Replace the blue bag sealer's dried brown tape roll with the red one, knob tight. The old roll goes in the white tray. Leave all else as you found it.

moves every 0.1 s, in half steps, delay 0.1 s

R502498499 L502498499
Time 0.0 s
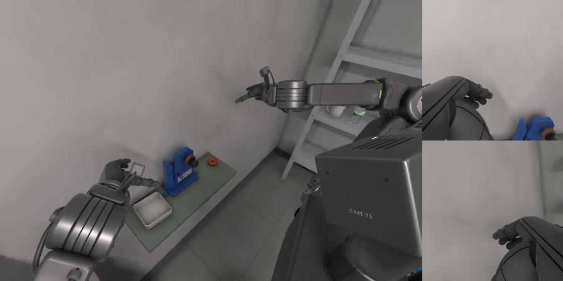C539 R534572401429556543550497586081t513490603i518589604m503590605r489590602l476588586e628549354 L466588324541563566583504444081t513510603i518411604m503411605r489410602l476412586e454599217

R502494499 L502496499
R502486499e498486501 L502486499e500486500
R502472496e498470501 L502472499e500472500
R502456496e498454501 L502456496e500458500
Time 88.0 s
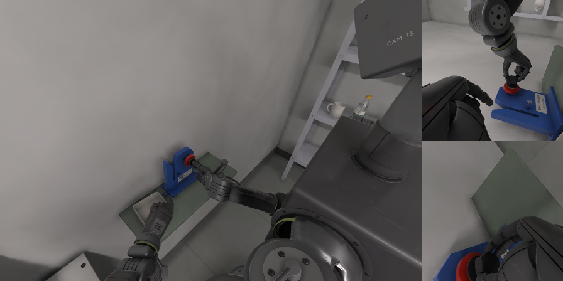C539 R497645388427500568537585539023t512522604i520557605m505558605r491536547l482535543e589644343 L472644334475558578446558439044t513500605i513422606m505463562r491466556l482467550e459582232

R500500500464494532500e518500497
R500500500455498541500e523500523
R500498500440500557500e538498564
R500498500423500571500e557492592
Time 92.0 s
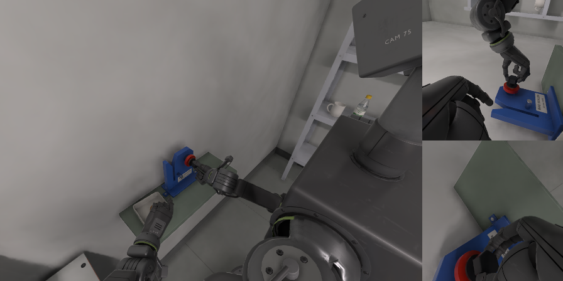C539 R497645388425500566523594525023t512522604i520557605m506558605r491536547l482535543e592644340 L472644334475558577446558439044t513500605i513422606m505463562r491466556l482467550e459581232

R506498498503500498500t502508498i499495499m500495499
R504498499507500495500t500499500i500499500m500499500
R504498499510500493500i500501500m500501500
R503498500510500493500t500499500i500502500m500502500
R501498502509500491500t500498500i500502500
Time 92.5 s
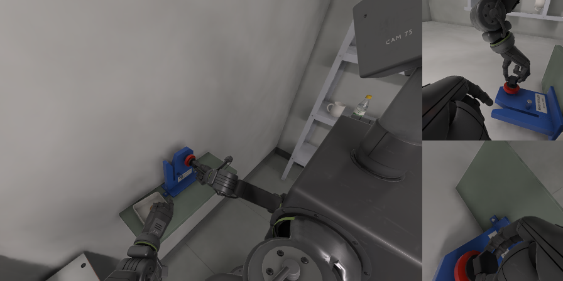C539 R497645388425500566525593528026t512520604i520558605m506559606r491536547l482535543e592644340 L472644334475558578446558439044t513500605i513422606m505463562r491466556l482467550e459581232

R500500503510500490500t500497500i500502500m500502500
R500500503522500480500t500491500i500508500m500508499r500500502l500500502
R501500502538500466500t500489500i500510500m500513499r500499503l500499503
R503500500561500445500i500509500m500509499r500498506l500499505e481498511
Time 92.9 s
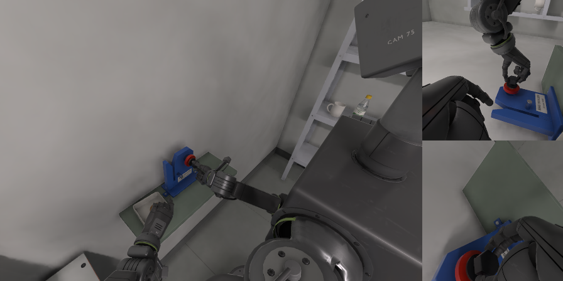C539 R496645388425500566531588535032t512517604i520561605m506563606r491536547l482535543e591644340 L472644334475558578446558439044t513500605i513422606m505463562r491466556l482467550e459581233

R503498500580500429500m500504500e479498508
R502498499592500419500r500500503e480498507
R502498499595500416500m500499500r500500503l500500501e485498506
R503498498596500413500r500500502l500500501e493500505
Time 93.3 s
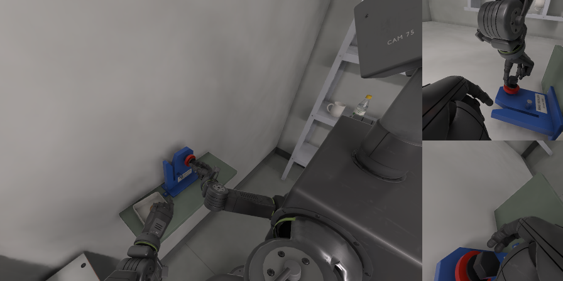C539 R496645388425500566559547566050t512508604i520570605m506571605r492534553l482534548e587643342 L472644334475558578446558439044t513500605i513422606m505463562r491466556l482467550e459581233

R504498499597500415500e500500500
R503498500597500415500r500500501e508502494
R502500499597500415500l501500501e517502507
R502500499596500413500
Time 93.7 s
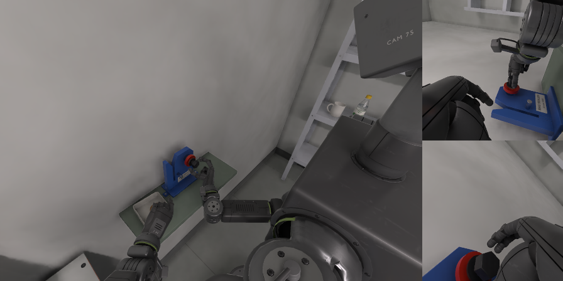C539 R496645388425500567563469571050t512508604i520570605m506571605r492534555l481534549e587643342 L472644334475558578446558439044t513500605i513422606m505463562r491466556l482467550e459581232

R502500499596500413500
R503498500597498415500l500499501
R503500500597498415500
R504500502597498415500
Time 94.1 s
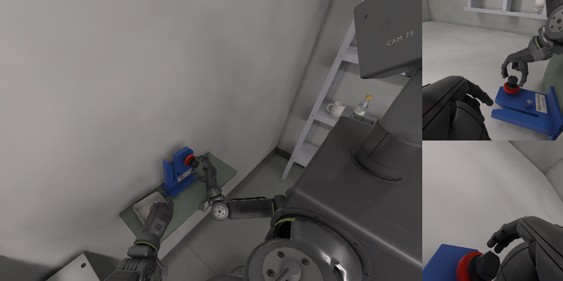C539 R496645388426501567528410532050t512508604i520570605m506571605r492534555l482533550e593644350 L472644334475558578446558439044t513500605i513422606m505463562r491466556l482467550e459582232

R504498499597498415500e571480580
R504498499598498414500
R504498499598498414500
R504498502596498413500
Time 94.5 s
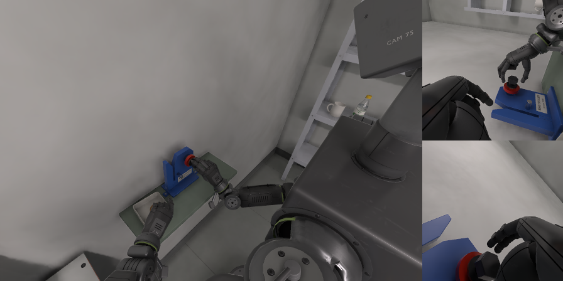C539 R496645388425500567476407474050t512508604i520570605m506571605r492534555l482533550e605641363 L472644334475558578446558439044t513500605i513422606m505463562r491466556l482467550e459581232

R503498500596500413500
R503496498596498413500
R503496498596498413500
R503496498596498413500
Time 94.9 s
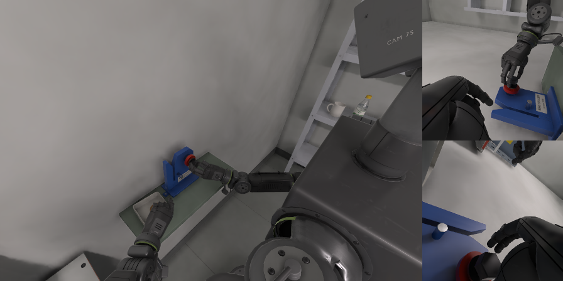C539 R496646388425500567436471429050t512508604i520570605m506571605r492534555l482533550e617636369 L472644334475558578446558439044t513500605i513422606m505463562r491466556l482467550e459581232

R503498500596498413500
R504498502596500413500e470514482
R504498502596502413500
R504498502596502413500
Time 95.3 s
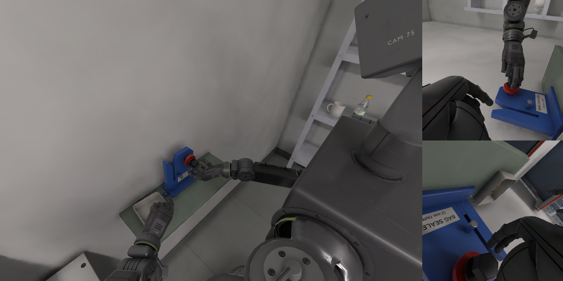C539 R496645388425499566440540431050t512508604i520570605m506571605r492534555l482533550e616638367 L472644334475558578446558439044t513500605i513422606m505463562r491466556l482467550e459581232

R504498502596502413500t500502500i500499500m500498500e426508513
R504498502596502413500t501506500i500498500l500500499
R503498500596502413500t500502500e415508494
R502498499596502413500t500504500i500498500m500498500e417518448
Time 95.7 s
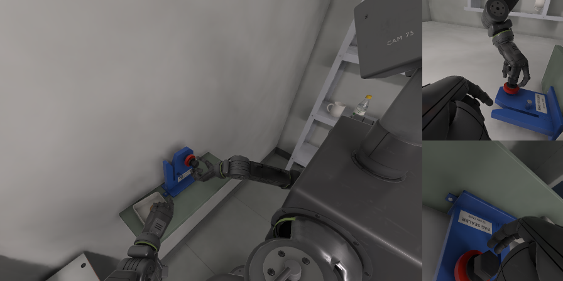C539 R496645388425499566477594474048t512509604i520570605m506570605r492534555l482533550e605639368 L472644334475558577446558439044t513500605i513422606m505463562r491466556l482467550e459582232

R500500497592502416500t500509499i500495499m500495499r500500498l501500499e428526394
R501500494579502428500t500504500i500495500m500496500r500500501l501500500e446522384
R503502493560502443500t500508500i500491500m500491500r500500501e465512408
R504502495535502466500t500510501i500489501m500489501r500500501l500500501
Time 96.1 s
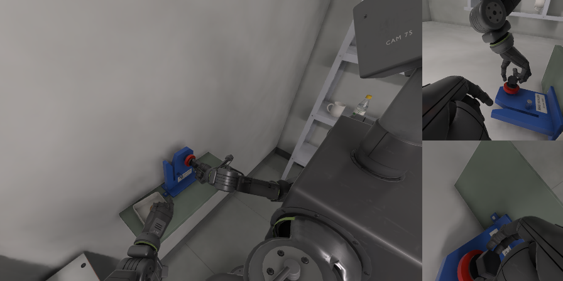C539 R496645388425499566526592530036t513517604i520565605m506566604r492534555l482533549e592643355 L472644334475558577446558439044t513500605i513422606m505463562r491466556l482467550e459581232

R503502498516502484500t500510500i500488500m500489500
R503502500t500500499i500499499m500500499
Rt501507497i499497498m499499498r500500498l500500499
Rt502515494i499495497m499496497l501500498
